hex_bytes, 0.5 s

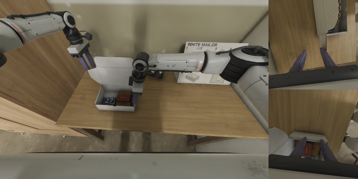R 5 474 303, -9 100 0, -7 0 -100, 55. L -283 386 467, 8 100 -5, -6 -5 -100, 55. Base. Head 0 53. Camera 562, 0 80 61, 100 0 0

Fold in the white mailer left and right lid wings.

8047FB83D800800800919979A8C7D182780680292B800800800800800
